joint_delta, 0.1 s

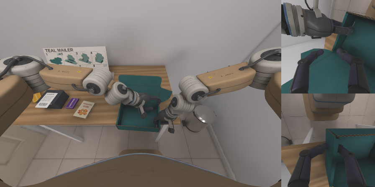R joints 91 21 -116 118 -53 -14 95, 296 -108 894, 2 23 -97, 7 97 24, 2, tips 0 -7 143, 0 12 146. L joints 84 16 -98 113 -37 -25 100, 351 -77 1009, 23 -69 -69, -21 66 -72, 36, tips 0 33 149, 0 -20 147. Torso joints 572. Base. Head 0 52. Camera 94 -1 1435, 62 0 -79, 0 -100 0

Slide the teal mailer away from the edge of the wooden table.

R501500500501500500501498t500526483i500460472 L494581484543510513470488t500489498i500500500 T499 B500500500
